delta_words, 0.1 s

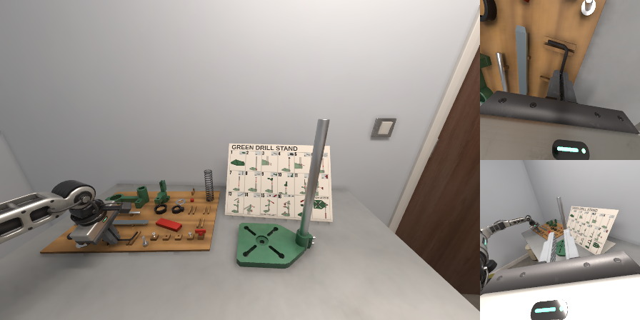R 453 78 187, -80 3 60, 60 0 80, 16. L -403 418 388, -1 96 27, 1 27 -96, 4. Base. Head -5 21. Camera 447, 0 36 93, 100 0 0

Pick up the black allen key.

R left 38 down 5 near 2 tipaway 3 tipleft 5 L right 1 up 18 tipaway 0 close 4 B500500500 E500500
